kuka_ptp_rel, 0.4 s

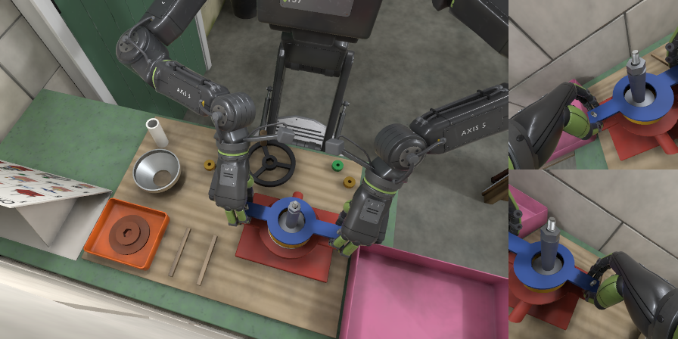R joints 65 27 -71 98 38 -77 71, 552 -39 131, 1 17 -99, 100 -1 1, 25, tips 15 26 124, 24 66 125, 7 66 125, -10 43 56, -22 42 51. L joints 89 47 -101 103 53 -54 74, 555 161 133, 1 -16 -99, -100 0 -1, 25, tips 16 -25 124, 24 -66 125, 6 -65 125, -10 -43 56, -22 -41 51. Torso joints 457. Base. Camera 778 65 787, -43 -15 -89, -27 96 -3

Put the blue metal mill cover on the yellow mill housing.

R: PTP_REL {A1 -0.31, A2 0.01, A3 -0.11, A4 -0.09, A5 -0.29, A6 0.26, A7 0.06}
R: GRIP(10.5)
R: SET_thumb({thumb_x -1.0, thumb_y -3.8, thumb_z 1.7})
R: SET_index({index_x 0.6, index_y 0.9, index_z 1.0})
R: SET_middle({middle_x -0.2, middle_y 1.4, middle_z 0.6})
L: PTP_REL {A1 -0.43, A2 -0.07, A3 -0.03, A4 -0.27, A5 -0.37, A6 0.30, A7 0.06}
L: GRIP(10.5)
L: SET_thumb({thumb_x -1.0, thumb_y 5.1, thumb_z 1.0})
L: SET_index({index_x 0.6, index_y -2.3, index_z 0.7})
L: SET_middle({middle_x 0.4, middle_y -3.3, middle_z 0.8})
